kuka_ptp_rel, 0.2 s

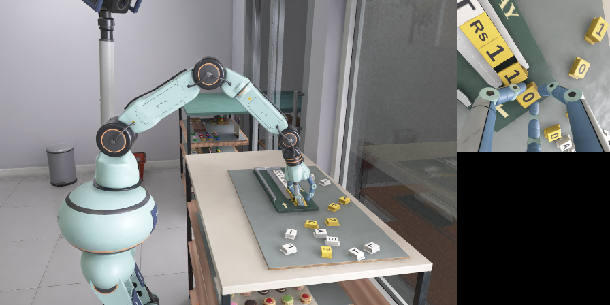R joints 9 46 85 5 30 49, 638 -89 43, 27 -1 -96, 45 -88 14, 26, tips 0 -23 147, 14 8 144, -20 12 147. Torso joints 320. Base. Camera 107 -1355 658, 19 93 -31, 98 -19 1

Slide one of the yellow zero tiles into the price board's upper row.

PTP_REL {A1 -1.56, A2 -0.22, A3 0.43, A4 -1.06, A5 -0.31, A6 2.38}
GRIP(10.1)
